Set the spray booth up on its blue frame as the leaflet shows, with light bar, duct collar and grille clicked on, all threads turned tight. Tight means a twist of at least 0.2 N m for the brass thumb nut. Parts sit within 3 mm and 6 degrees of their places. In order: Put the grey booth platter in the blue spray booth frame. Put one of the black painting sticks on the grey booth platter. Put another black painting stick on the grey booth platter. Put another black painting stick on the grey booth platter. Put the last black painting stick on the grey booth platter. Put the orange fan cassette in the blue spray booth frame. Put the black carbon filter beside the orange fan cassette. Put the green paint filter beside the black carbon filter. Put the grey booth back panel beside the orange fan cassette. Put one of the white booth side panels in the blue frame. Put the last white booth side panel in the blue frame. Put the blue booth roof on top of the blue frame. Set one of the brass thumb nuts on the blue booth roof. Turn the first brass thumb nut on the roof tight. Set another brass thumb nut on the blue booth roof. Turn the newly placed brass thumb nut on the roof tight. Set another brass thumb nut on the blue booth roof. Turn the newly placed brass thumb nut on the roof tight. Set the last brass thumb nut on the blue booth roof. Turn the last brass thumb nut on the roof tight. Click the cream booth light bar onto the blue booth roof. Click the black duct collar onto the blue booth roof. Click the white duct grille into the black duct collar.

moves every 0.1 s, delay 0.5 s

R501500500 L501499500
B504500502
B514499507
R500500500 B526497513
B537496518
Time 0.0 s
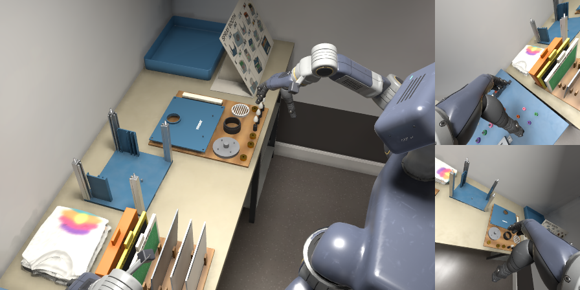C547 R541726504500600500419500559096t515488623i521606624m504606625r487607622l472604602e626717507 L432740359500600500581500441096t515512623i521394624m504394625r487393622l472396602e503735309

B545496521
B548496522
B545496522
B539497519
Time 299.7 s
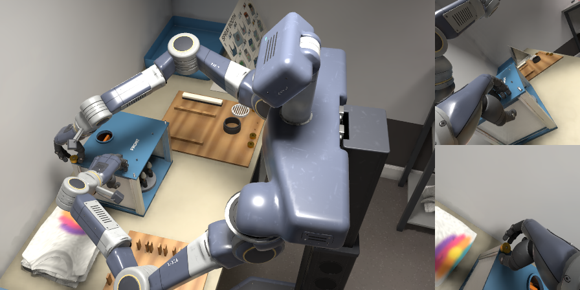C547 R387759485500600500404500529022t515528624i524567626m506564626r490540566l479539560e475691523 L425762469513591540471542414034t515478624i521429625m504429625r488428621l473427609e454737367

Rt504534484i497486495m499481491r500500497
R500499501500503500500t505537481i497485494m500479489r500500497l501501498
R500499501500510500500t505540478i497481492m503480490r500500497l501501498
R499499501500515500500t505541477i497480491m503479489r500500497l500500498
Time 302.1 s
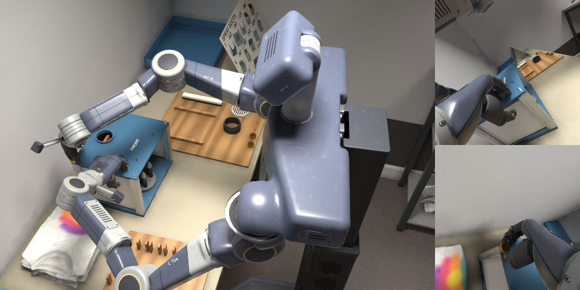C547 R387759485500600500451500587013t509532623i524561625m504560624r489543556l478542551e465692503 L424762469513591540471542414034t515478624i521429625m504429625r488428621l473427609e454736367

Rt512521493i497488496m500492497
Rt503505499i500497499m500498499
Rt500499500i501500500m500501500 Lm500502501
Rt500498500i500502500m500502500
R500500498t501497500i500504500m500503500
Rt502495500i500506500m500505500r500499501l500500501
Rt505492500i500507500m501508500r500498504l501498503
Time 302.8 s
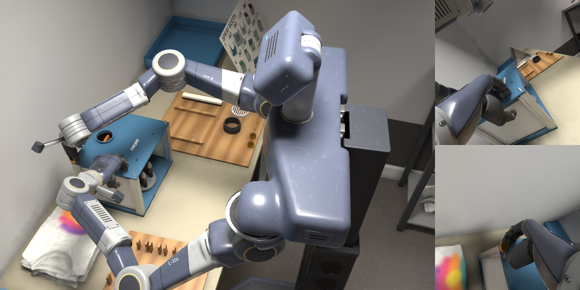C547 R387759485500600500451500587014t510532623i523563625m505560624r489543556l478542551e465692504 L425762469513591540471542414034t515478624i521429625m504429625r488428621l473427609e454736367

Rt504495501i500504500m501509500r500499503l500499503 Lm501503500
Rt504498501m501505500r500499506l501498505
Rm500501501l500499503
Rr500500504l500500503
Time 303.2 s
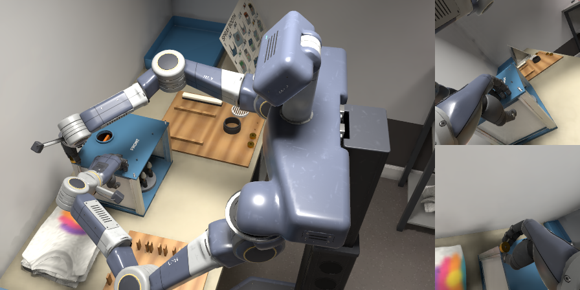C547 R387759485500600500451500587021t509528623i524566625m505564625r489543556l478542551e465692503 L425762468513591540471542414034t515478624i521429625m504428625r488428621l473427609e454736367

Rm500499500r500500502l500500502
Rm500499500r500500502
Rl501500501
Rl501500501
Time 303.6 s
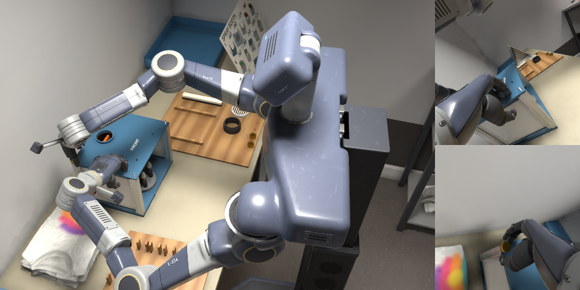C547 R387759484500600500451500587034t514522624i524571625m506572625r490541561l478540556e465692503 L424762468513591540471542414034t515478624i521429625m504428625r488428621l473427609e454736367

Rr500499501
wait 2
R500499500 Lm500504501
R500498500500490500500
R500499500500477500500
R501500501499470500500
R502500501499469500500e514495528 Lm500504500
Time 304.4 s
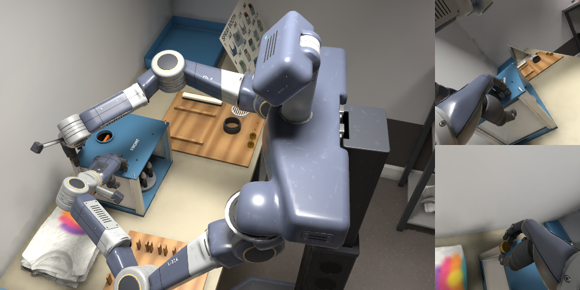C547 R387759485500600500451500587033t514523624i524571625m506571625r490540566l479539559e465692503 L424762468513591540471542414034t515478624i521429625m504428625r488428621l473427609e454736367

R501499501500478501500
hold
Lm500503500
R501500499t501502500m500498500
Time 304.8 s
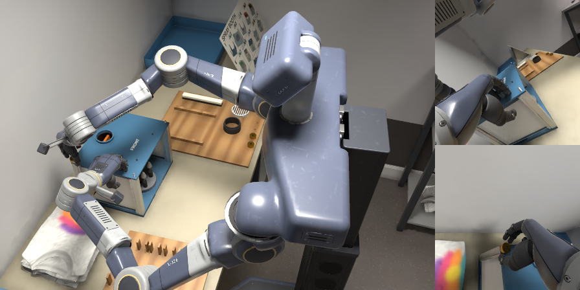C547 R387759484501600500428500570033t514523624i524571625m506571625r490540566l479539559e469691512 L424762468513591540471542414034t515478624i521429625m504428626r488428621l473427609e454736367

Rt501510500i499491500m500490500 Lm500503500
Rt501507499i499498500m500496499
Rt500501500m500498500
Ri500496500m500499500
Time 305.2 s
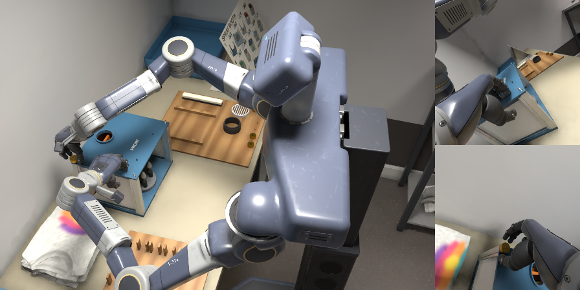C547 R387758485500600500416500554033t514523624i524571625m506571625r490540566l479539559e472690517 L424762469513591540471542414034t515478624i521429625m504429625r488428621l473427609e454737367

Ri500496500m500500501
Ri500496500m500501500
Rt500502500i500497500m500498499
Rt502522493i499490497m500488495r500500498l500500499
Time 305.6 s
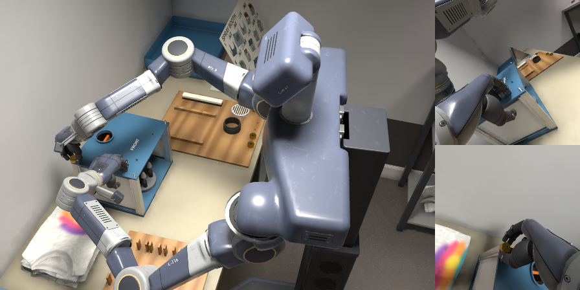C547 R387758485500600500416500555023t515528624i523567625m506566625r490540566l479539559e472690517 L424762469513591540471542414034t515478624i521429625m504429625r488428621l473427609e454737367

Rt503534486i498485494m499483492r500500497l500500497
Ri498485494m499485493
R500499500500503500500t504533485i497484494m499484493r500500497l501501498
R500499500500509500500t506536483i497483493m499482492r500500497l501501498
R500499501500512500500t507540479i496481492m499480490l501501498
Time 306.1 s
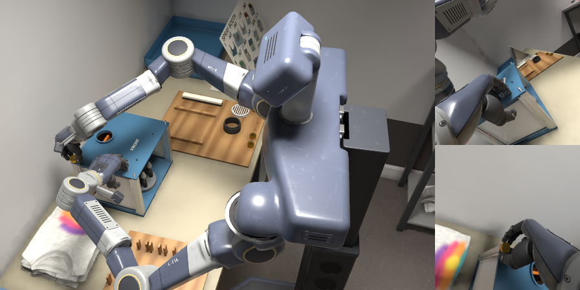C547 R387758485500600500416500555021t515528624i524563625m506564625r490540566l479539559e472690517 L424762469513591540471542414034t515478624i521429625m504429625r488428621l473427609e454737367

R500499501500513500500t509544475i496479490m500477488r500500497l500500498
R500499502500513500500t510543476m502479489l500500498
R501499502500513500500t511541477i496481491r500501497l500500498
R501499501500514500500t511539479i495483492m500480489l500501498
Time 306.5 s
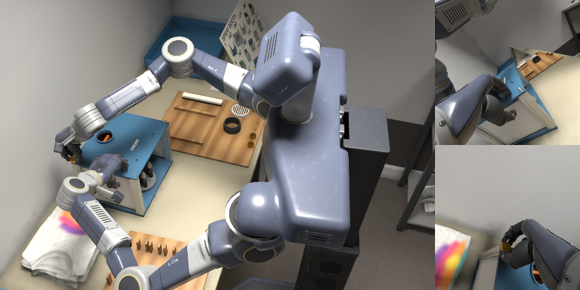C547 R387759484500600500418500558015t513531623i524561624m506563624r490540562l479540556e471690515 L424762469513591540471542414034t515478624i521429625m504429625r488428621l473427609e454737367

R500499498500513500500t511537482i496484493m496483491r500501498l500501498 Lm501503500
R500499498500513500500t512533485i498485495m495484493r500501499
R500499498500513500500t513532486i498486495m495485493e493500482
R500499499500509500500t514531487i498487495r500502499
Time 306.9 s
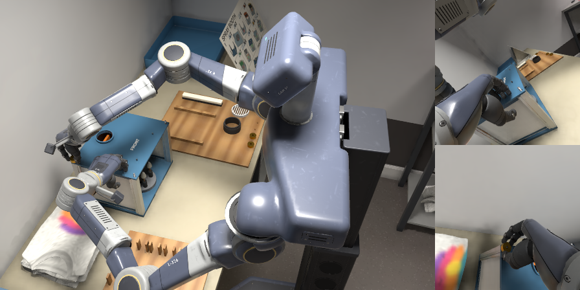C547 R387759485500600500431500572015t511531623i525560624m508562625r490540559l479541553e468691511 L424762468513591540471542414034t515478624i521429625m504428625r488428621l473427609e454737367

Rt516529488m497485493
Ri498488495
Rt517528488m499486493
Rt517530487i498487495m500486493 Lm500503501
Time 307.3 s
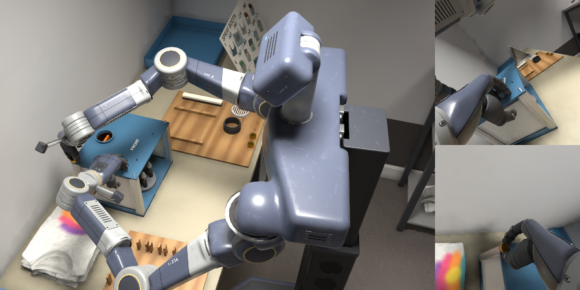C547 R387759485500600500447500585015t509531623i523561624m509562625r490541557l478542551e466692504 L424762469513591540471542414034t515478624i521429625m504429625r488428621l473427609e454737367

Rt517533485i497484494m500485493
Rt517536483i497482493m500484492
hold
R500500500500500500500t518535483m500486493
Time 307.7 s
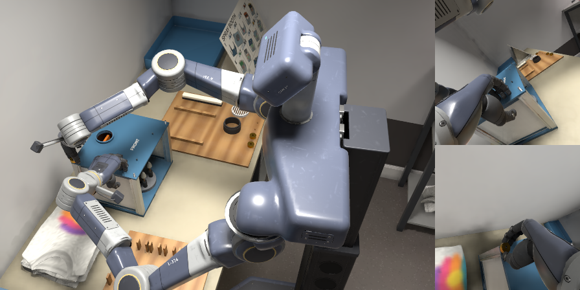C547 R387759485500600500451500587015t509531623i524561624m505562624r490543556l478542551e465692504 L424762469513591540471542414034t515478624i521429625m504429625r488428621l473427609e454737367

Lm500502500
hold
hold
Rt517535482i495481492m500488494
Rt510519494i497490497m500494497
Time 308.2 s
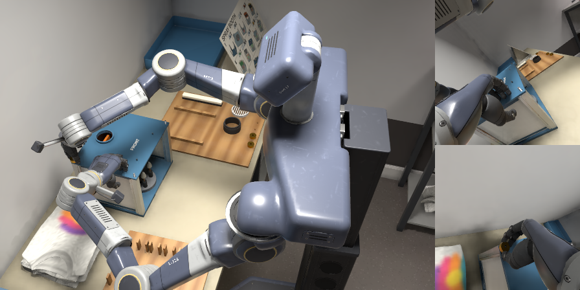C547 R388759485500600500451500587013t511532623i526561624m506560624r490543556l478542551e466692504 L424762469513591540471542414034t515478624i521429625m504429625r488428621l473427609e454736367

Rt499500500i499500500m500499500
R499500499t500498500i500502500m500501500
Rt501498500i500503500m500503500
Rt502498500i501504500m500504500
Rt503493500i500507500m500508500r500499502l500499501 Lm500503501
Rt504493500i499506500m501510501r500497503l501497503
Rt503496500i498504500r500498506l501498505
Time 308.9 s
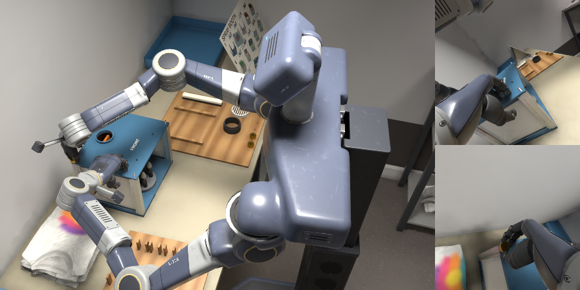C547 R387759485500600500451500587016t510530624i526562625m505560624r490543556l478542551e466692504 L424762468513591540471542414034t515478624i521429625m504428625r488428621l473427609e454736367

Rt502499501m501503501r500499504l500499503
Rt501501501i499501501l500500502
Rr500500502l500501503
Rm500499500
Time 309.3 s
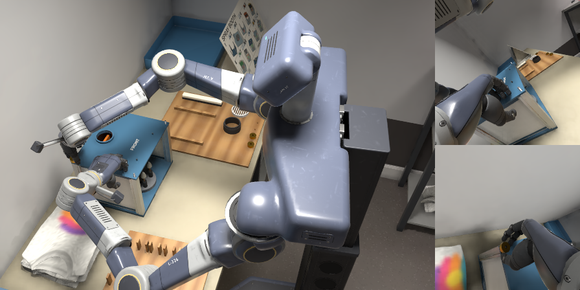C547 R387759485500600500451500587027t512524624i526568625m505566624r490542557l478541552e465692504 L424762468513591540471542414034t515478624i521429625m504428625r488428621l473427609e454736367

Rr500500502l500500503
Rr500500502
Rr500500502
R501496500r500500502l501500501 L501502500
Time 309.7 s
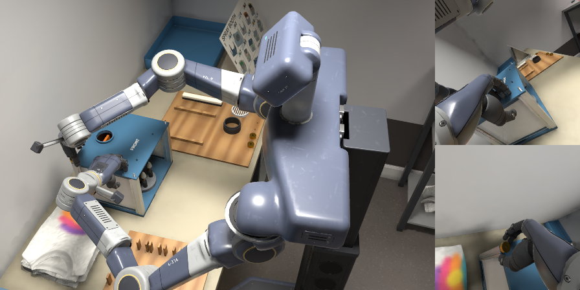C547 R387759485500600500451500587034t514522624i524571625m506572625r490540562l478539556e465692504 L424762468513591540471542414034t515478624i521429625m504428625r488428621l473427609e454737367

R500489500 L501497500
R499482500 L502488500
R500478499 L502478499m500502499
R502480499 L501475499m500498499
R503486500 L501478499
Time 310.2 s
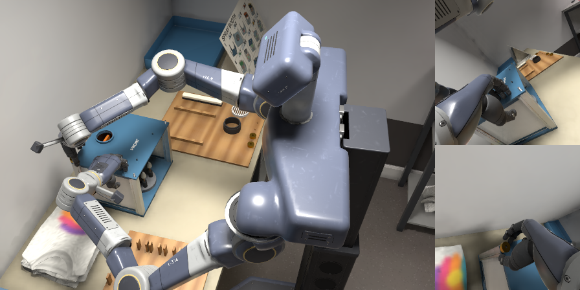C547 R387759485500600500451500587033t514523625i524571626m506571625r490540565l478539559e465691504 L424762468513591540471542414034t515478624i521429625m504428626r488428621l473427609e454736367

R502490500 L502484500
R501494500 L501489500
L501493500
L501495500e497494499
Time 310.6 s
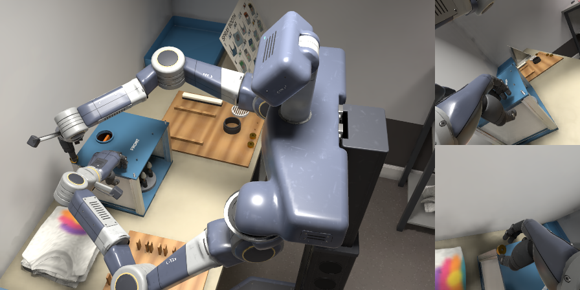C547 R386751485500600500451500587033t514523625i524571626m506571625r490540566l479539560e466688504 L424755468513591539471541413033t515478624i521429625m504431625r488428621l473427609e452733367

Le498496499
hold
L502499500
R501499500 L502499500
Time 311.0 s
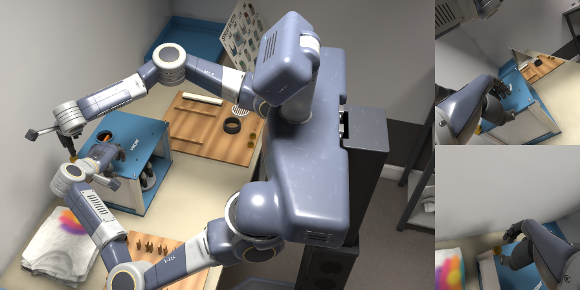C547 R387747485500600500451500587033t514523625i524571626m506571625r490540566l479539560e466687504 L424749468513591538471541413034t515478624i521429625m504429625r488428621l473427609e451731367

hold
hold
hold
R502499500
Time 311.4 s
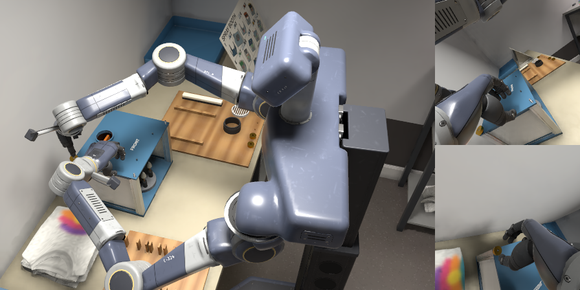C547 R387747485500600500451500587033t514523625i524571626m506571625r490540566l479539560e466687504 L424748468513591539471541413034t515478624i521429625m504429625r488428621l473427609e451730366

hold
R502499500
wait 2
B500500499
B501500490
B502499475
B503499458
B504498446
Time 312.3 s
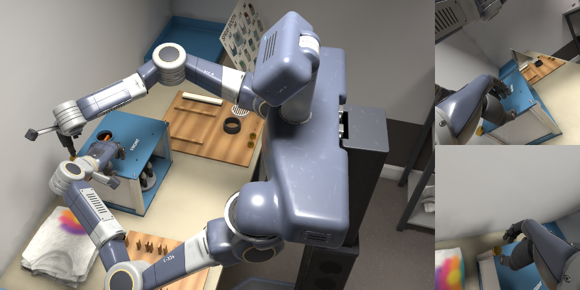C547 R387747485500600500451500587033t514523625i524571626m506571625r490540566l479539560e466687504 L424748468513591538471541413034t515478624i521429625m504429625r488428621l473427609e451730366

B505498438
B505498437
B505498441
B504498452
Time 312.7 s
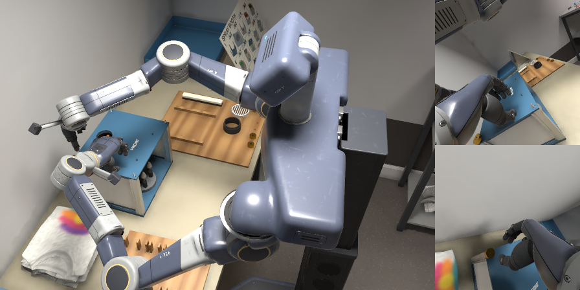C547 R391747496500600500458500591033t514523625i524571626m506571625r490540566l479539560e471687510 L427748477516591538465541416034t515478624i521429625m504429625r488428621l473427609e446730374

B503499466
B501500483
hold
hold
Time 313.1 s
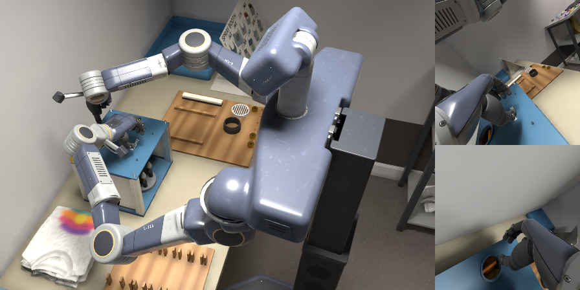C547 R406748526500600500475500597033t514523625i524571626m506571625r490540566l479539560e487687524 L438748500523591534450541424034t515478624i521429625m504429625r488428621l473427609e437730395

hold
hold
hold
hold
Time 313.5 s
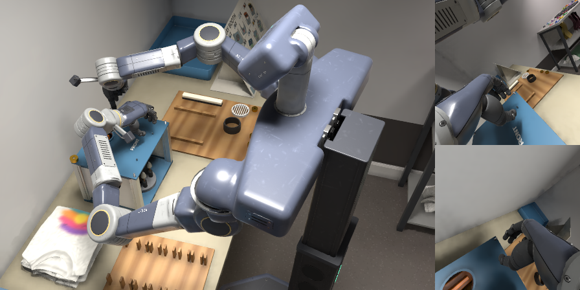C547 R412747535500600500482500598033t514523625i524571626m506571625r490540566l479539560e493687528 L442748508525591532445540427034t515478624i521429625m504429625r488428621l473427609e434730402

hold
hold
L495499494499500501500
L487500489
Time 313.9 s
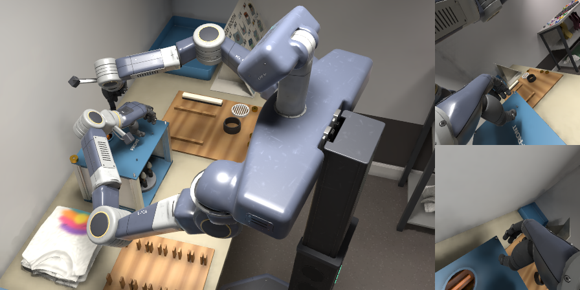C547 R412747535500600500482500598033t514523625i524571626m506571625r490540566l479539560e493687528 L442748507525591532445541427034t515478624i521429625m504429625r488428621l473427609e434730402

L478500484498499502500
Rt501498500i500502500m500503501 L471500478496498503500
R507500500500497500500 L465499473496498503500e493488489
R514501500500494500500m500502500 L461499470495498503500e492485489
R522502502500490500500t500499500 L460499470495498504500e493486492
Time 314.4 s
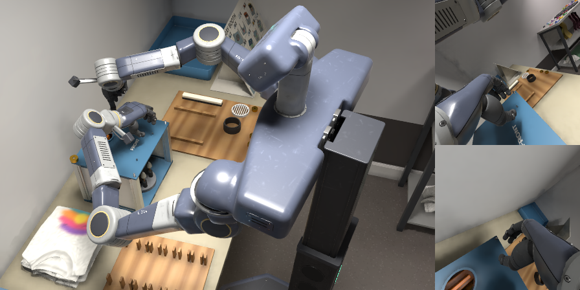C547 R412747535500600500482500598033t514523625i524571626m506571625r490540566l479539560e493687528 L440748506524592531444539427034t515478624i521429625m504429625r488428621l473427609e434730401

R529504503500486500500 L461500470495498504500e493485494
R535505503500484500500 L462500471495498503500e493484496
R538506503499482500500 L465500473495499503500e494484500
R538506503499481500500 L472503478496499503500e496488502
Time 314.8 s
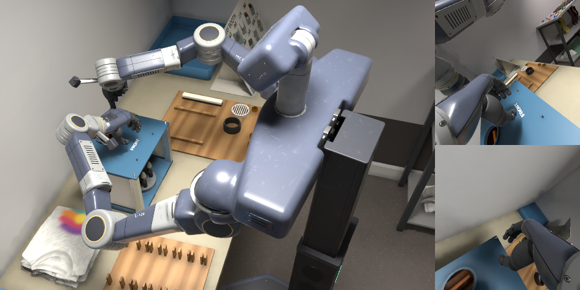C547 R413748535501600500478500598037t515521625i524573626m506573626r490540566l479539560e496686531 L426749496520594527445534423034t515478624i521429625m504429625r488428621l473427609e431725396

R538505502500482500500 L480507484497499503500
R538506502500482500500 L489514491
R538506502499481500500e547499516 L497519497
R538506503499481499500e547497512 L501518499
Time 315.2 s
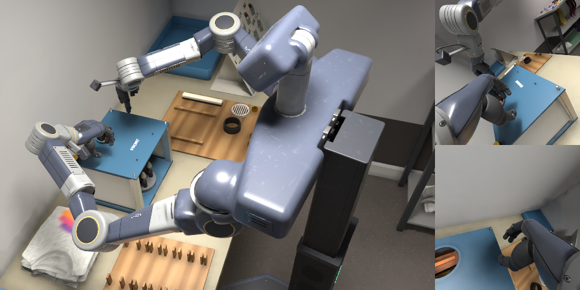C547 R426750536500600501458500591037t515521625i524573626m506573625r490540566l479539560e512684544 L408749482514597521446525420034t515478624i521429625m504429625r488428621l473427609e429719393

R538506503500482499500e547500509 L501513499
R538507502500482500500e547500505 L501511499
R537508501500482500500e548499502 L501510499
R536509502500482500500e545500498 L501506499
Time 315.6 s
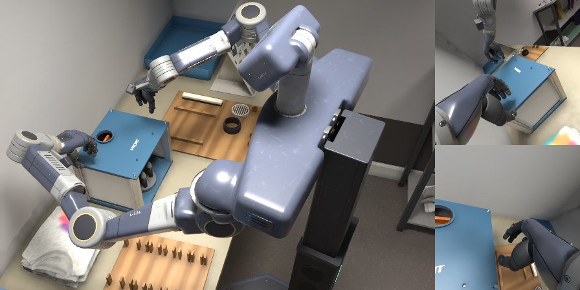C547 R443753537500600500434499575037t515521625i524573626m506573625r490540566l479539560e533682553 L399754477511598518446521418034t515478624i521429625m504429625r488428621l473427609e429719393

R536510503499482500500e543498494 L501504499
R535511503499482500500e542494492
R535512502500481500500e535491489 Lm500499501
R535514502500481499500 Li499500500
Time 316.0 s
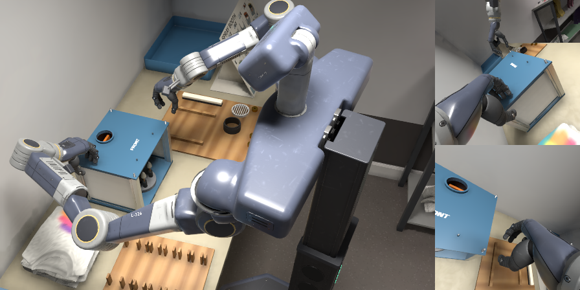C547 R459756538500600501415500553037t515521625i524573626m506573625r490540566l479539560e554682555 L399760477511598517446521418034t515478624i521429625m504429625r488428621l473427609e430722394

R534515502500481499500
R533515503500482500500e528503489
R532516503500482500500e537525489
R532516502500482500500e538538487 Li500500501
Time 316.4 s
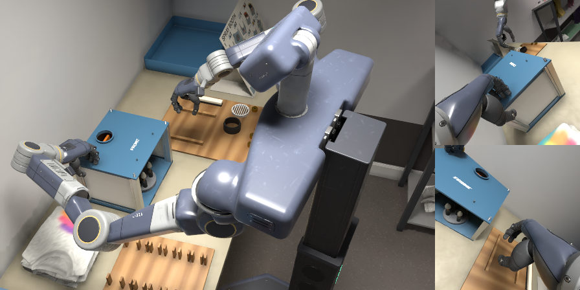C547 R475761539500600500404500527037t515521625i524573626m506573625r490540566l479539560e573679551 L400760477511598518446521419034t515478624i521429625m504429625r488428621l473427609e430722394

R533516502500481500500e537540483 Lm500498502
R534517502500480500500e531538482
R533517501500480500500e524531482
R533516501500481500500
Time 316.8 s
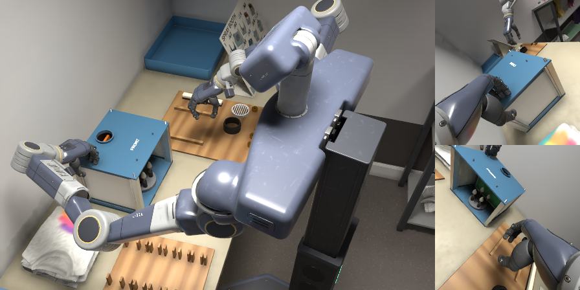C547 R490767541500600500400500500037t515521625i524573626m506573625r490540566l479539560e587681546 L400760477511598518446522419034t515478624i521429625m504429625r488428621l473427609e430722394

R533517502500481499500
R533517502500481499500
R533517502500481500500e506511492 Li501500500
R530516502500483500500 Lm500497501
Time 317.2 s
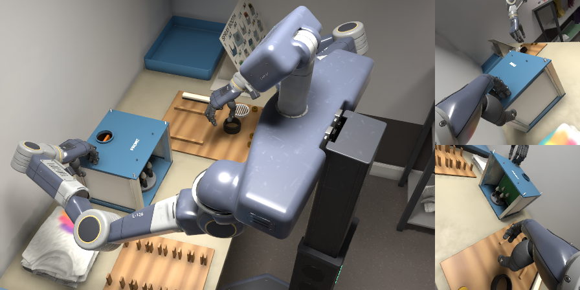C547 R505775542500600500404500472037t515521625i524573626m506573625r490540566l479539560e601698537 L399760477511598518446522419034t515478624i521429626m504429625r488428621l473427609e430722394

R524517502501486499500 Li501500499
R515522501501492499500
R506526500500497499500
R502522499e494511503 L501504499
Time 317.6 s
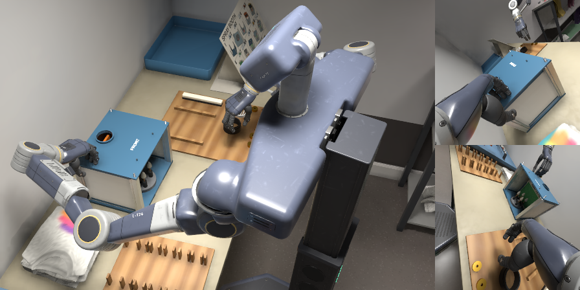C547 R520783543500600499416499446037t515521625i524573626m506573625r490540566l479539560e606705531 L399760477511598518446522419034t515478624i521429626m504429625r488428621l473427609e430722394

R500515499e496507502 Li499500500
R500509499e497504502 Lm500496502
R500505500
Li500500501
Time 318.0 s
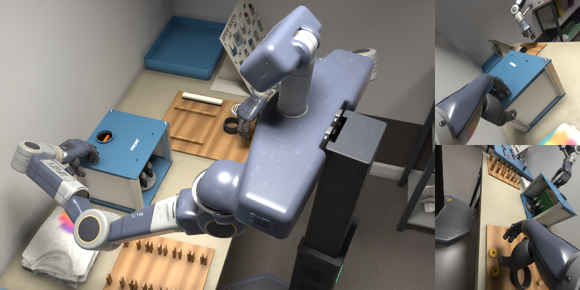C547 R529792543500600500426500432037t515521625i524573626m506573625r490540566l479539560e606711530 L399760477511598518446521419034t515478624i522429625m504429625r488428621l473427609e430722394

hold
Lm499496502
hold
hold
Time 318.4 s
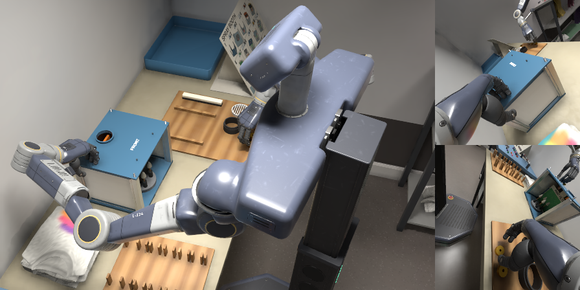C547 R529798543500600500427500432037t515521625i524573626m506573625r490540566l479539560e605713531 L399760477511598518446521419034t515478624i521429625m504429625r488428621l473427609e430722394

hold
hold
R499500499
hold
Li500499500
Lm500498502
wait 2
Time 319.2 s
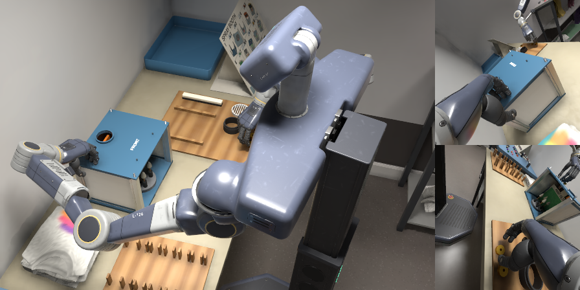C547 R529798543500600500426500432037t515521625i524573626m506573625r490540566l479539560e605713531 L399760477511598518446522419034t515478624i521429626m504428625r488428621l473427609e430722394

R500505500
R499511501500500501500
R499513500 Li500501500m500497501
R500512500
R500508499
R500504499
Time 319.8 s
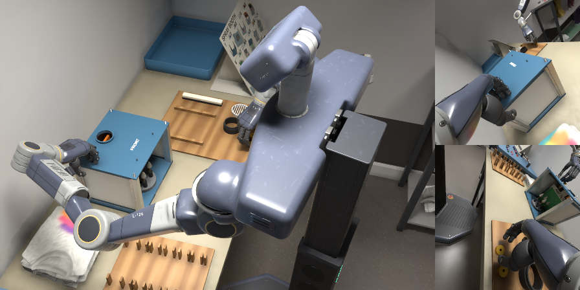C547 R529799544500600500426500432037t515521625i524573626m506573625r490540566l479539560e605714531 L399760477511598519446522419034t515478624i521428626m504429626r488428621l473427609e430722394

hold
R500500500 Lm500498501
hold
R500500499
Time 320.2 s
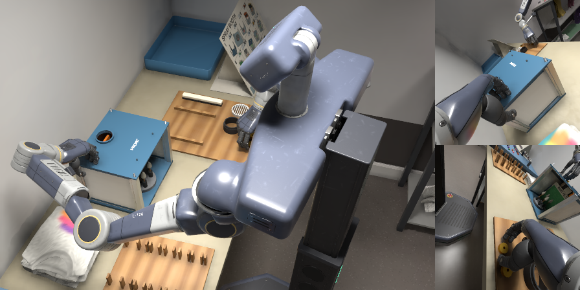C547 R528805544500600500426499432037t515521625i524573626m506573625r490540566l479539560e603718531 L399760477511598519446522419034t515478624i521428626m504428625r488428621l473427609e430722394

Rt500504500i500495500m500497500 Li500501499
Rt500506500i500494500m500495500
Ri500493500m500495500
Rt500505500i500493500m500495500
Rt500505500i500493500m500495500 Li500500501m500498502
Rt500505500i500493500m500495500
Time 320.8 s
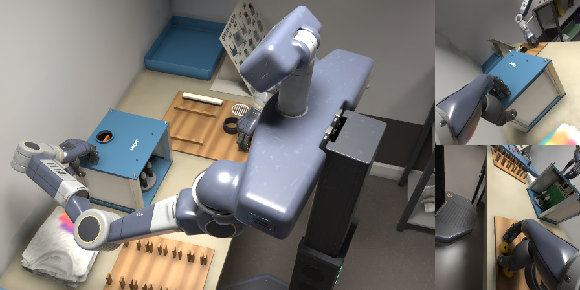C547 R528805544499600500426499432036t515521625i524572626m506573625r490540566l479539560e603718531 L399760477511598518446522419034t515478624i521428625m504428625r488428621l473427609e430722394

Rt500500499i499498499m500495500
Rm500495500 Li500499500
Rm500495500
Rt500501500m500495500
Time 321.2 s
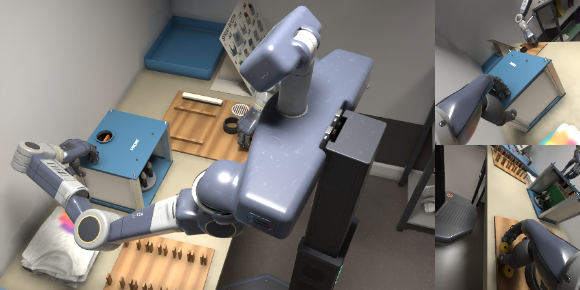C547 R528805544499600500426499432022t515527625i524563626m506566625r490540566l479539560e603718531 L399760477511598518446521419034t515478624i521429625m504428625r488428621l473427609e430722394

Rt500505499i500498499m500499499l500500499
Rt501510498i500496499m500498498r500500497l500500497
Rt500508499i500497500m500500499
Rm500498499r500500497l500500497
